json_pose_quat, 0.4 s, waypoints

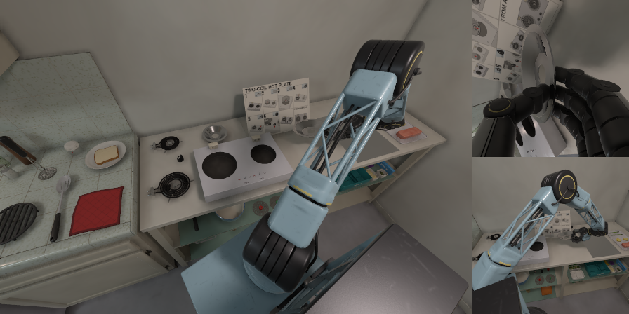R 380 -673 147, 70 25 -67, -63 -24 -74, 0, tips 0 -10 175, 30 9 177, 0 10 178, -30 6 177. Camera 5 159 841, 54 -36 -76, -55 -83 0
{"arm": {"position": [0.380, -0.673, 0.147], "rotation": [0.328, -0.750, 0.524, -0.235], "gripper": 0.000, "thumb": [0.000, -0.010, 0.175], "index": [0.030, 0.009, 0.177], "middle": [0.000, 0.010, 0.178], "ring": [-0.030, 0.006, 0.177]}}

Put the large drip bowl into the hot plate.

{"arm": {"position": [0.408, -0.607, 0.156], "rotation": [0.368, -0.832, 0.379, -0.172], "thumb": [0.000, 0.011, 0.164], "index": [0.030, -0.001, 0.173], "middle": [0.000, -0.005, 0.172], "ring": [-0.030, -0.004, 0.173]}}
